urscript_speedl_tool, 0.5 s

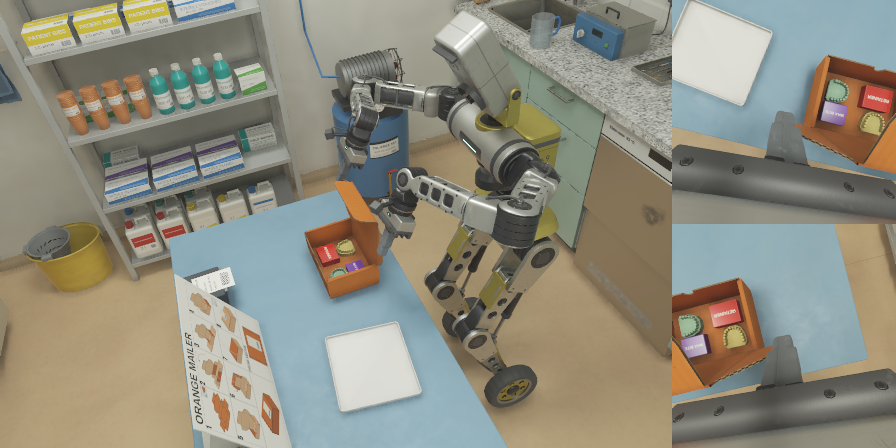R -99 977 1312, -45 89 -7, -28 -6 96, 0. L 8 977 986, -41 89 -21, -35 6 93, 0. Base. Camera 1165, -8 66 75, 99 11 0

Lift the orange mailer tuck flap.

speedl(in_tool([0.062, -0.044, 0.022, 0.25, 0.00, 0.01]), a=5) # right
rq_move(244) # right
speedl(in_tool([0.062, 0.043, 0.023, -0.25, -0.01, -0.01]), a=5) # left
rq_move(255) # left
set_base([0.000, 0.000, 0.000])
